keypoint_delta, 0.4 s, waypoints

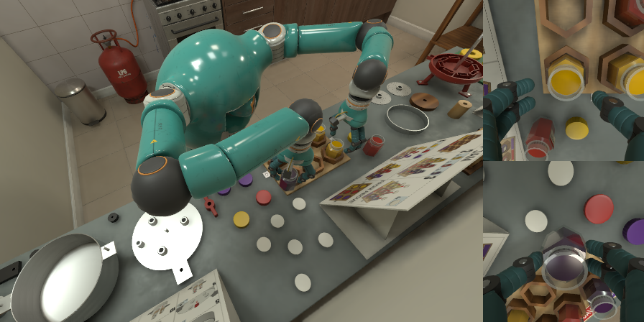R 108 553 328, 0 100 -1, -94 0 35, 44, tips 0 -30 145, 12 31 146, -12 31 146. L 298 568 472, 2 100 -3, -42 4 91, 64, tips 0 41 145, 12 -40 147, -12 -40 147. Base. Camera 1464, -5 82 58, 100 6 0

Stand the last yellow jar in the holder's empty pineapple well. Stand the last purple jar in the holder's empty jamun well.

R522513555491501523512501481t500524492i500479494m500479494 L582479511538500515462502490t500500500i500500500m500499500 B500500500
